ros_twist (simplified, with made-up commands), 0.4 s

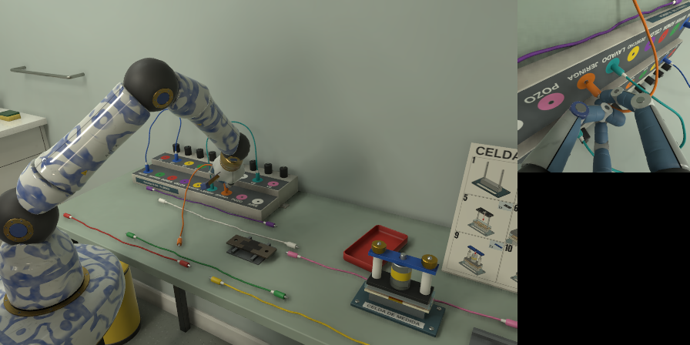R 635 -10 81, 47 55 -69, 44 53 73, 8, tips 0 22 118, 7 -1 141, -7 -1 141. Base. Camera -262 -752 626, 75 52 -41, 55 -83 -5

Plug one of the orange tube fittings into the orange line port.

twist: {linear: {x: -0.005, y: -0.007, z: -0.010}, angular: {x: 0.00, y: 0.00, z: 0.00}}
gripper: {position: 0.010}
thumb: {thumb_x: 0.000, thumb_y: 0.000, thumb_z: -0.002}
index: {index_x: 0.000, index_y: 0.000, index_z: 0.000}
middle: {middle_x: 0.000, middle_y: 0.000, middle_z: 0.000}
cmd_vel: {linear: {x: 0.000, y: 0.000}, angular: {z: 0.000}}
